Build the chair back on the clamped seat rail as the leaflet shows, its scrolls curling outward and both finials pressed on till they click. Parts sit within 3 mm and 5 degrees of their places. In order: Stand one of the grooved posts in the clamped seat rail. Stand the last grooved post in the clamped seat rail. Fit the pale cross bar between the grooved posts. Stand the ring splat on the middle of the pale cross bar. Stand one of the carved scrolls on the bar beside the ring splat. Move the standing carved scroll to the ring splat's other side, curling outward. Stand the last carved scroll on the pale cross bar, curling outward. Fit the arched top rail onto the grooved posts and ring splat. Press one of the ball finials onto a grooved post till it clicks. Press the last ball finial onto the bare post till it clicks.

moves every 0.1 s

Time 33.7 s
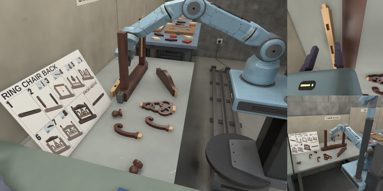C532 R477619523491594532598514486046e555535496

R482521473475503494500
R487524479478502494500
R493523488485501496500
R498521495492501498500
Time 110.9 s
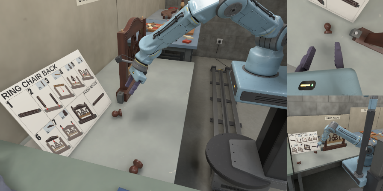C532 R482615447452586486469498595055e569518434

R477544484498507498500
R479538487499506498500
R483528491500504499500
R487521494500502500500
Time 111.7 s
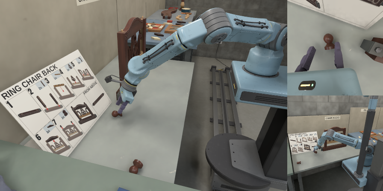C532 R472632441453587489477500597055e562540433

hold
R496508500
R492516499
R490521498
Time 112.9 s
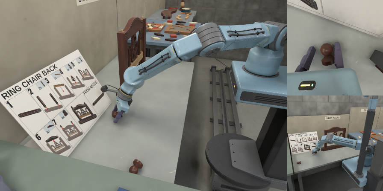C532 R467643439453587489477500597055e559553435

hold
hold
hold
R500500500500500500460
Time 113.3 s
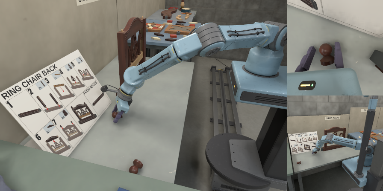C532 R467643439453587489477500597055e559553435

R500500500500500500460
R500500500500500500460
R500500500500500500460
R500500500500500500465
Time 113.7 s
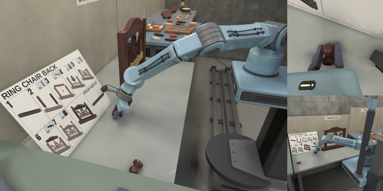C532 R467643439453587489477500597030e559553435

hold
hold
hold
R501497500
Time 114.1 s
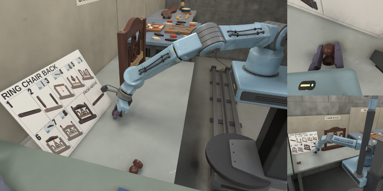C532 R467643439453587489477500597029e559553435

R502489501
R506480504499499501500
R513473509498498502500e506466499
R520468514498497503500
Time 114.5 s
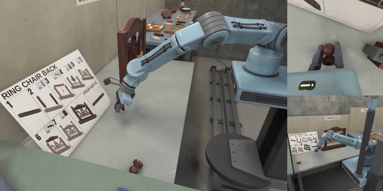C532 R470635441451586487476501597029e560543434

R525467517498496503500
R528468521497495504500
R531468525496494506500e512456510
R532468527496494507500
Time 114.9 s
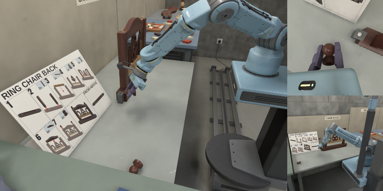C532 R484619451445581477467504594029e565523438

R531467530495494508500
R530466534493494509500
R527466537492493510500
R524467538492493512500
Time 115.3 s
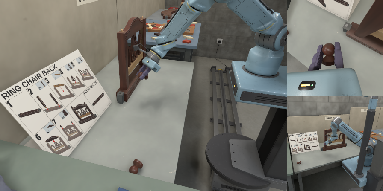C532 R496604465437569464458508590029e568508447

R520468539491493513500
R516468540490493513500
R512468542489493514500
R510468543488493516500e496492558
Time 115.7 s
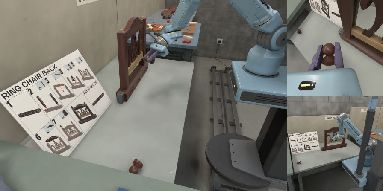C532 R502590483429549449447511584029e568499468

R507469544487493516500e497497559
R505468545487493517500
R504469545487494517500
R503468546487495517500
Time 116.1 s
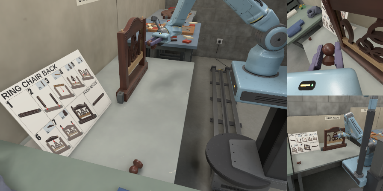C532 R504578499426523437438513577029e568498494

R502469547488496517500
R502468549488496518500
R502468549488497518500
R502468549488498517500
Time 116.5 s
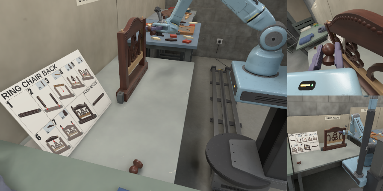C532 R505562523428488432430509571029e573501519

R502468548488499516500
R502470549488500516500
R503470551488500517500
R503473548489501516500
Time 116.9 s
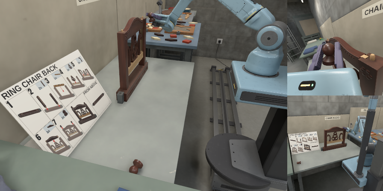C532 R506549544435459436429504570029e582508540

R502477542491502513500
R502484534493502510500
R502493524494501508500
R501501515496501505500
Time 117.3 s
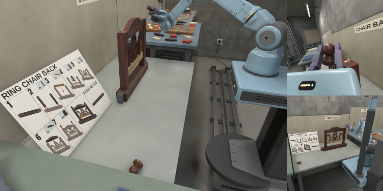C532 R506543557441444442430501571029e587516552

R500504507
R499504501
hold
R500502499
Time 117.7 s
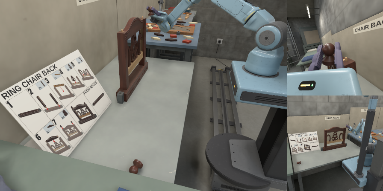C532 R506544559441443443430501572029e587519553

hold
hold
hold
R499495499502500502500
R499490498504500504500
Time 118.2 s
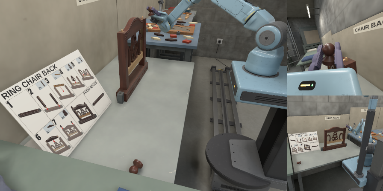C532 R506544558441443442430499572029e587518553

R498486497506500506500
R498487498507500507500
R499496498506500505500
R500506499
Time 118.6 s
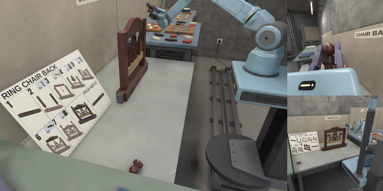C532 R506539557446443438431488571029e586518553

R500508500
R500506500
R500503500
hold
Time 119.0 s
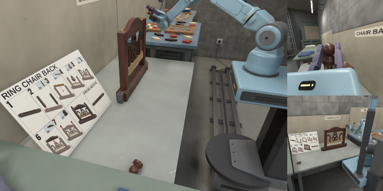C532 R506542557446444437431486571029e586520553

hold
R500500500
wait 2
R492500502
R484501504500500501500
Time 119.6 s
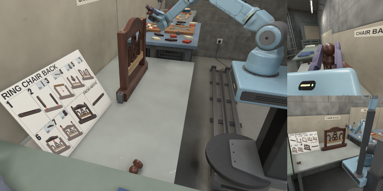C532 R503542558447444437431486571029e585521553

R478502505
R478503505500500501500
R483504503
R490505502
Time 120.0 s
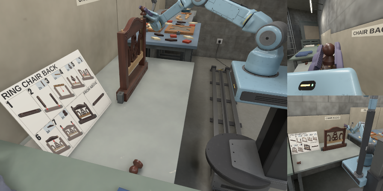C532 R495544559447443437431485571029e580529552

R495503502
hold
hold
hold
R501501500
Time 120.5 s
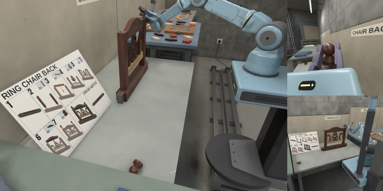C532 R495545560447443437431485571029e579531552

hold
R501502500
R500504500
R500505500
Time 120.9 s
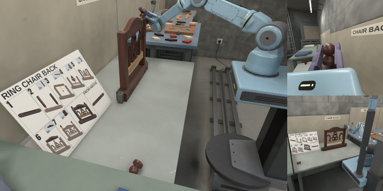C532 R495546560447443437431485571029e579531553

R500505500
R500505499
R500505500
R500504500
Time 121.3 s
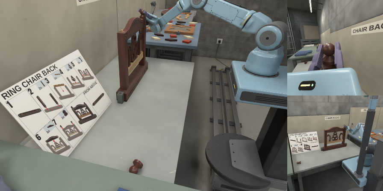C532 R495548560447443437431485571029e579533553

R500504500
R500504500
hold
hold
R500501500
R500500500
R500499500
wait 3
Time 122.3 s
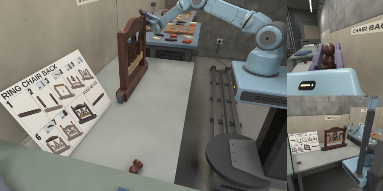C532 R495548560447443437431485571029e578533553

hold
R500499500500500499525
hold
hold
hold
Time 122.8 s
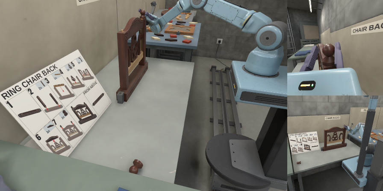C532 R495548560447444437431485571052e579533553

hold
hold
hold
R499500501
R501503505
